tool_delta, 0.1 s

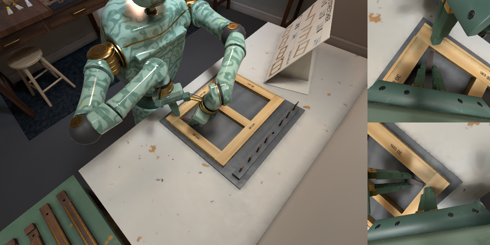R -76 648 495, 24 96 -15, -97 23 -11, 0. L -10 661 466, -42 89 18, 40 0 92, 17. Base. Camera 688, -6 82 57, 100 7 0

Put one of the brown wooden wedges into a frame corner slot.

R499501503500500500500 L504501502500500500483 B500500500
